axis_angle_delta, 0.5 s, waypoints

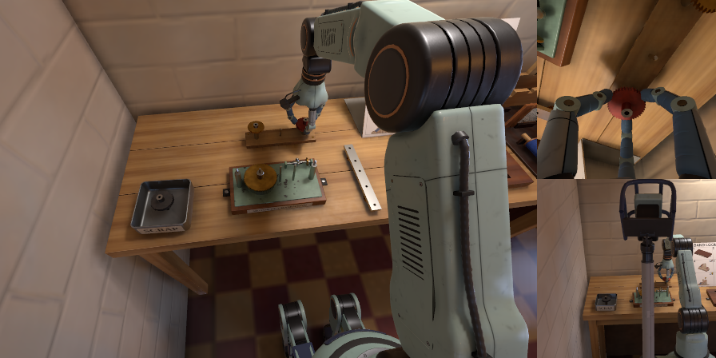R 579 15 59, 1 1 -100, 100 -1 1, 46, tips 0 -30 146, 27 15 146, -28 17 146. Base. Camera 52 200 575, 55 -8 -83, -14 -99 0

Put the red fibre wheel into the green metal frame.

position: -1.6 0.9 9.4; gripper: 3.2; thumb: 0.0 1.0 -0.4; index: -1.3 -0.6 -0.4; middle: 1.4 -0.9 -0.5
base: 0.0 0.0 0.0
